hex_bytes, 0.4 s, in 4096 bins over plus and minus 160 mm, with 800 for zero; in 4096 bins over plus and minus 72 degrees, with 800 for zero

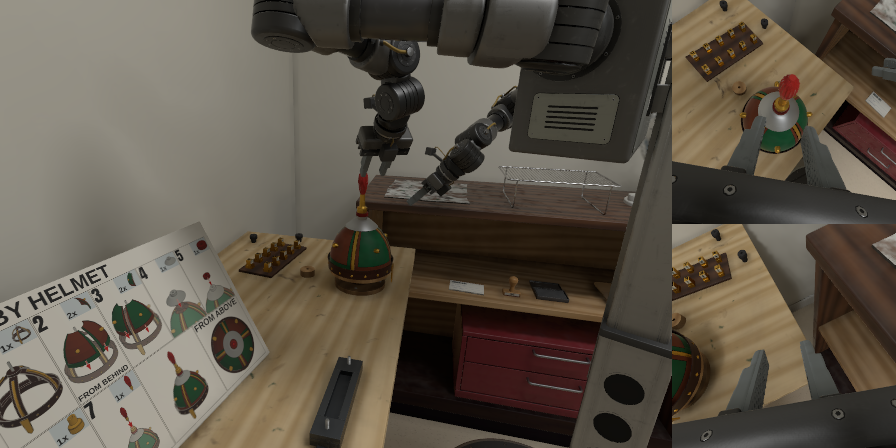R 248 338 1216, -61 72 33, 48 1 87, 34. L 91 191 940, -16 80 58, 96 0 26, 38. Base. Camera 524, 0 33 94, 100 -1 0

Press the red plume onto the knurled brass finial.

done
